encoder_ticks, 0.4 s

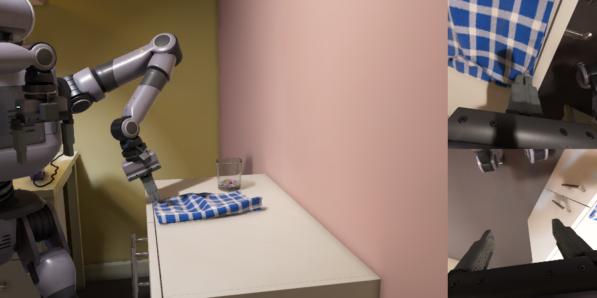R joints 108 7 -88 98 -72 91 -88, 341 23 1004, 0 0 -100, 0 100 0, 94. L joints -45 129 12 143 -121 61 60, 290 345 825, 17 29 -94, -46 -82 -34, 2. Torso joints 327. Camera 1301 -401 1207, -69 70 -20, 72 70 -1
3276,2123,1048,3167,1231,3088,1050,94,1531,3521,2187,3675,676,2745,2726,2,327

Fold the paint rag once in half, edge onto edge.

3276,2123,1048,3167,1231,3088,1050,94,1571,3487,2164,3664,746,2690,2642,25,327
